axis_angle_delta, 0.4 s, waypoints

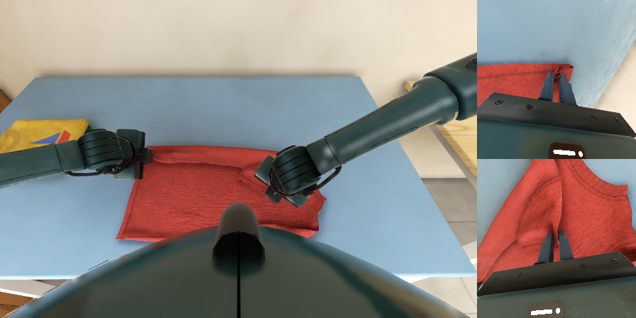R 389 -91 806, 39 -1 -92, -56 -80 -23, 12. L 484 250 808, 57 3 -82, 82 -3 57, 12. Base. Head 0 52. Camera 104 0 1286, 62 0 -79, 0 -100 0

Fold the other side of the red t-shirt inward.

right position: -0.2 0.0 0.3; rotation: 0.91 -0.32 0.27 0.4; gripper: 2.6
left position: -0.2 0.0 0.4; rotation: -0.30 -0.92 0.24 0.1; gripper: 2.6
base: 0.0 0.0 0.0
head: 0.1 0.0
